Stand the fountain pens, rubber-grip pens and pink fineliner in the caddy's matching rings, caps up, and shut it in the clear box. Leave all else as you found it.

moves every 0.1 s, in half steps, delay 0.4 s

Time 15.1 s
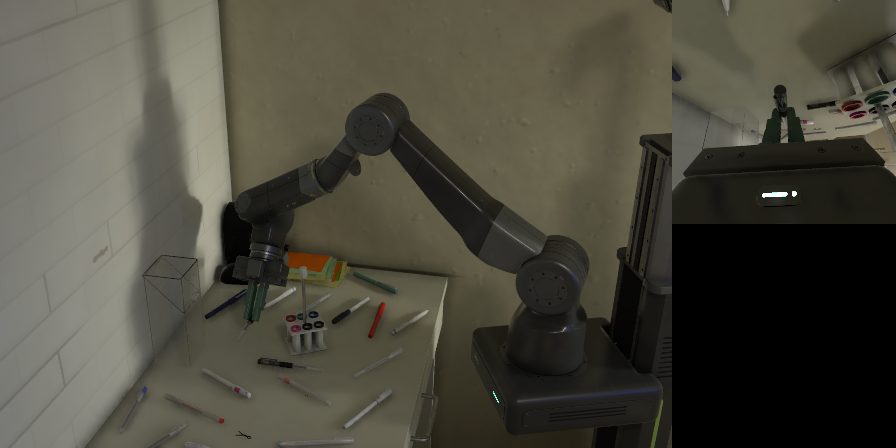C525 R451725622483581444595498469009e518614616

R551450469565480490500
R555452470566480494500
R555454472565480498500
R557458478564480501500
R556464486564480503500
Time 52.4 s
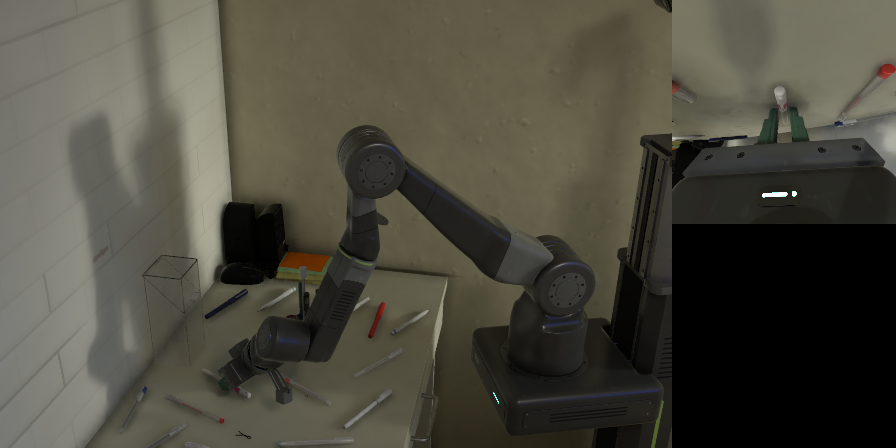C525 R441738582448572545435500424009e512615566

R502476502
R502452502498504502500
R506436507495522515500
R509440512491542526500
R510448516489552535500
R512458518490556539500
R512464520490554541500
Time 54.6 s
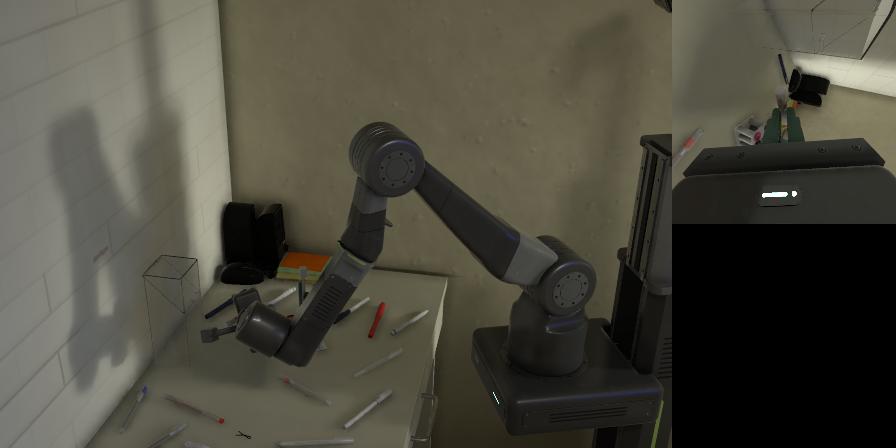C525 R453707597481542589476410537008e518610556

R522482516496548548500
R521482514496548548500
R521482514498548547500
R521484514497550546500
R521486514497550546500
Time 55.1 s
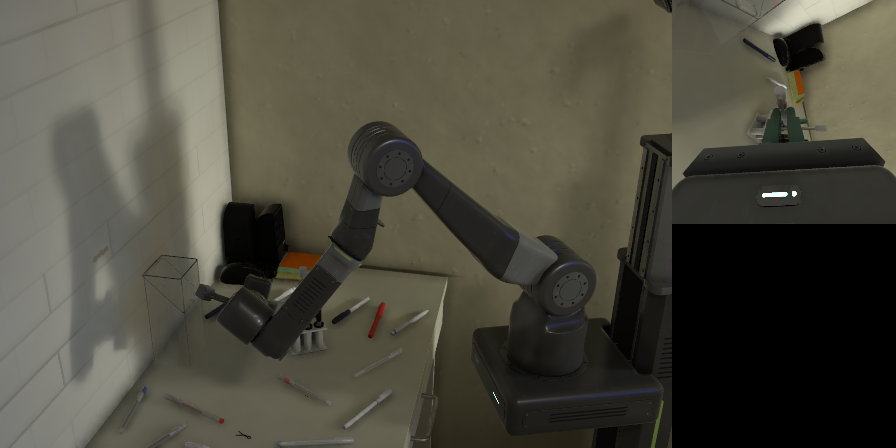C525 R458702601503542591534414539008e517610557

R521486514499550545500
R521486512499552545500
R521488512501552545500
R523490511501552543500
R523492513502554540500
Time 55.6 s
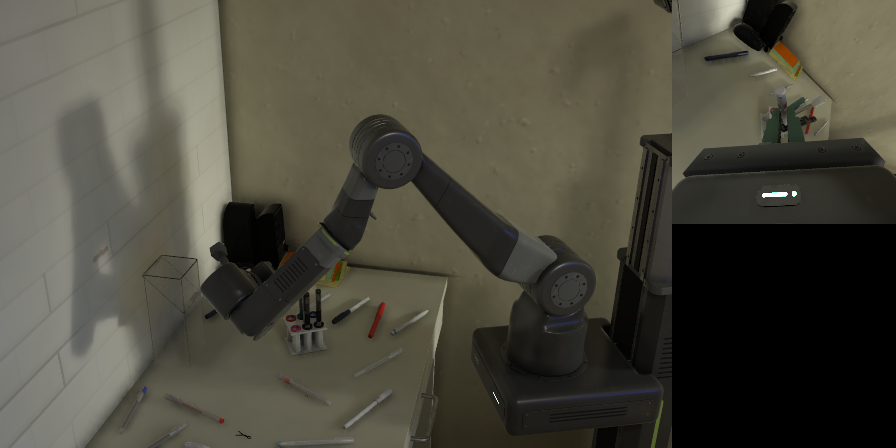C525 R463698604523550584579440514008e518609561

R523494513502556540500
R525498513504556538500
R530506514506556536500
R530518514507554531500
R521530510504536520500
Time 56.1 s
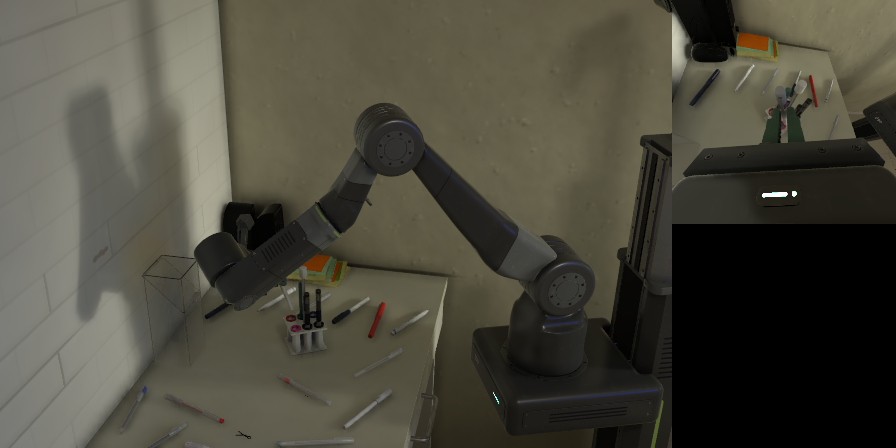C525 R469695608539561569592475470008e519606567

R511534504502516508500
R506524499
hold
hold
hold
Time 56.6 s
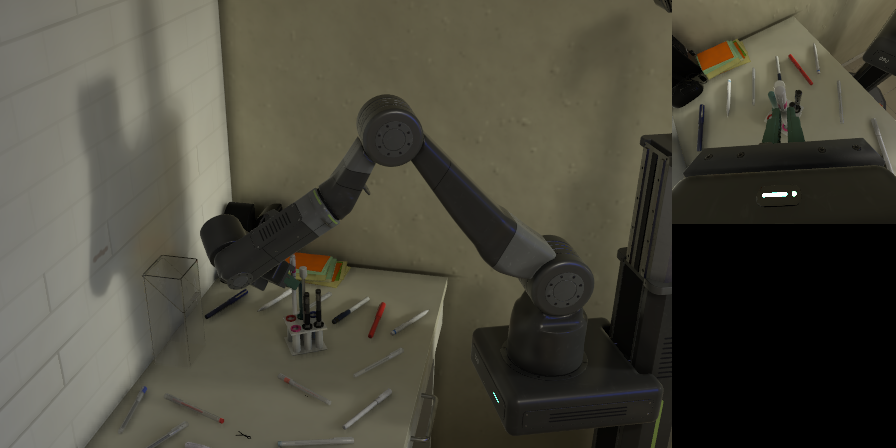C525 R475700611548570553574499433008e520604573

R500504500
R498512500
R500516500
R502516500
R502514500
R502512500
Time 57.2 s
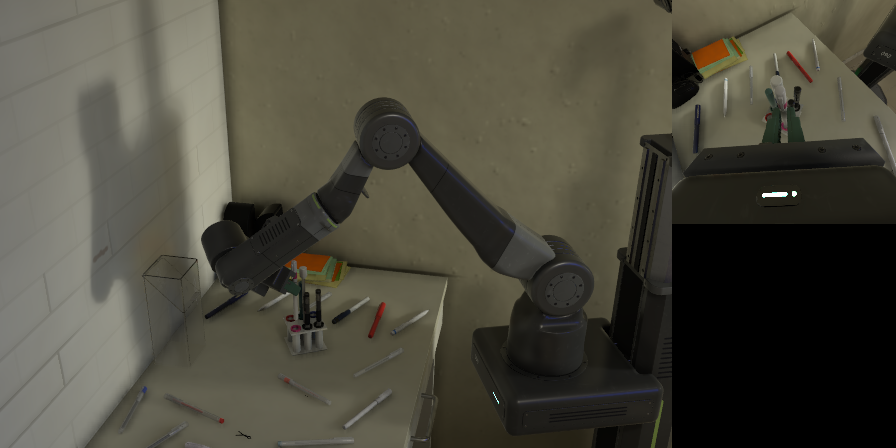C525 R475702611549570553574499433008e519605573

R502510500
R502512500
R502522500
R502532502
R502542502
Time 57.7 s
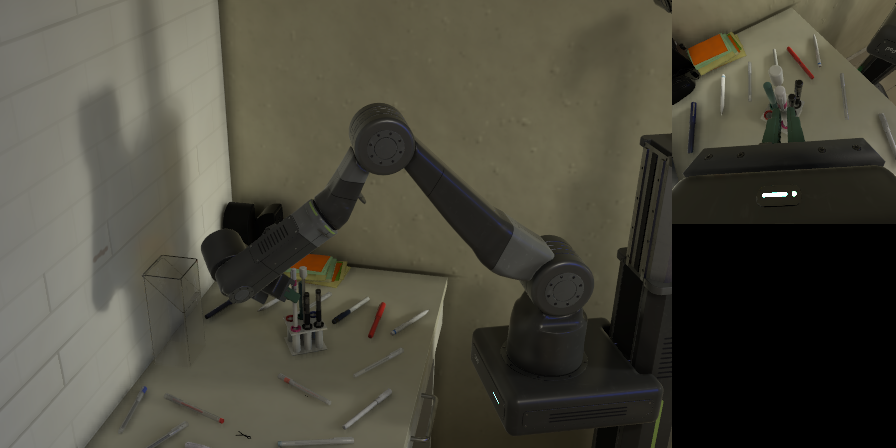C525 R475707611549570553574499433008e517608573

R502546500
R502540500
R502530500
R502516500
hold
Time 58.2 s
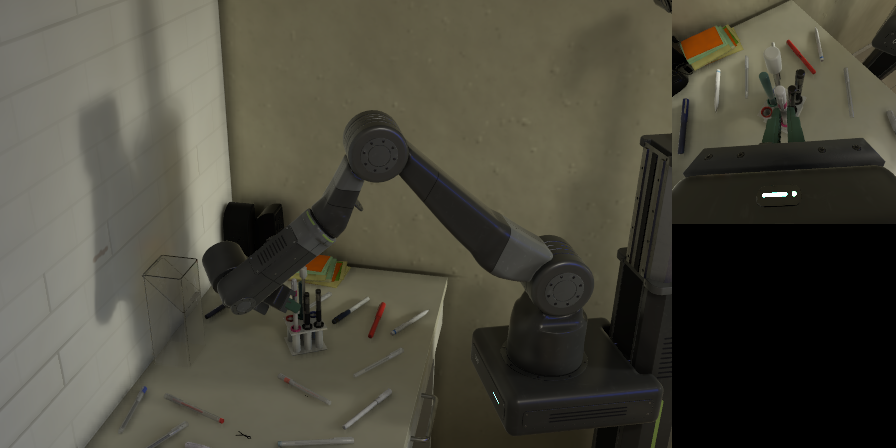C525 R475714611549570553574499433008e514611572

hold
hold
R500498500502500500511
hold
R502498500500500500500
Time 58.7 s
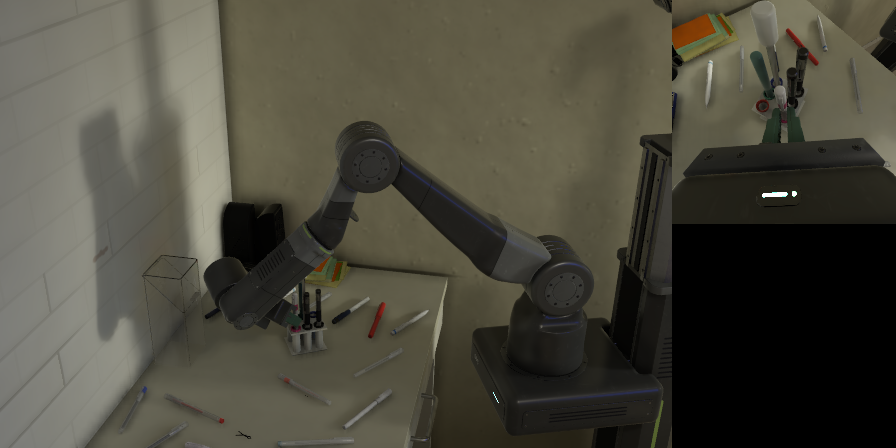C525 R475721611549570553574499433008e511615572

hold
hold
hold
hold
hold
hold
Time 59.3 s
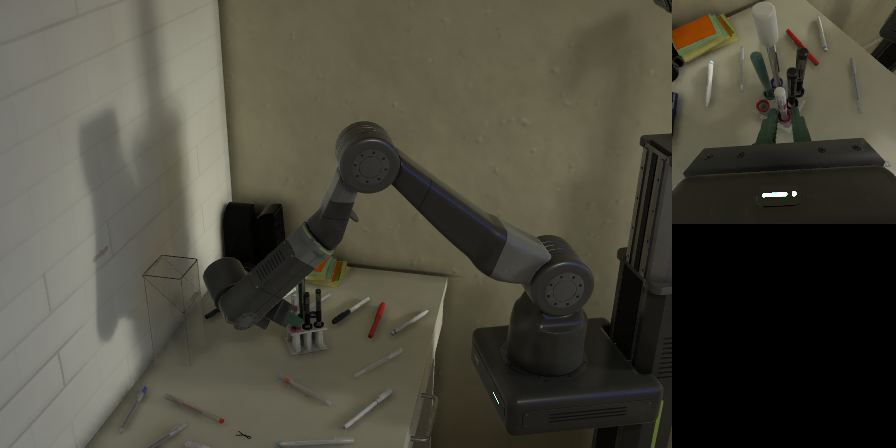C525 R475721611549569553574500433019e511615572

hold
R491484488
R477466478498500502500
R459444482489498506500
R449430499477494509500
R457430538464488514500
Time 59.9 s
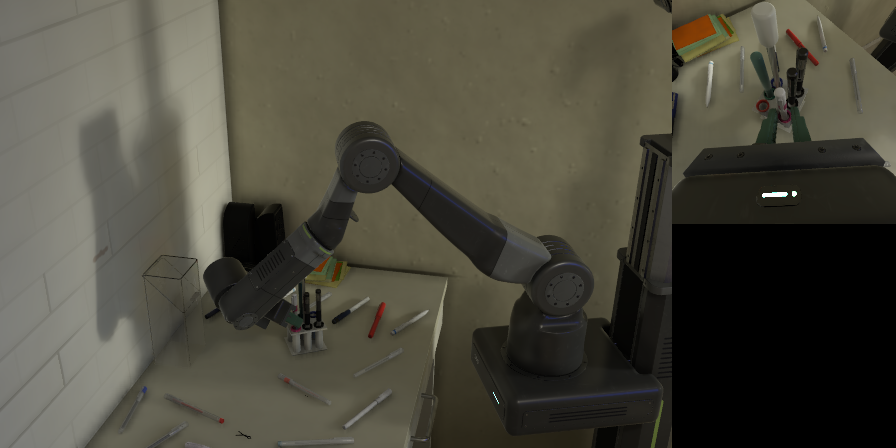C525 R475721611549569553574499433019e511615572

R477436576452482516512
R511450598446480518500
R541468598446480516500
R569494585448482515500
R587516572450484517500
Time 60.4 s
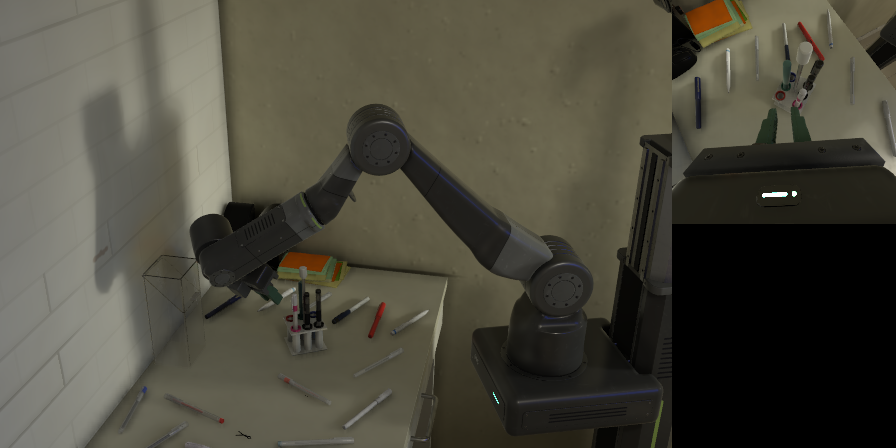C525 R464705613540582541578493438019e516609575

R598534557453486518500
R601544544453488520500
R604550535458490521500
R605552531460492523500
R604554527464494524500
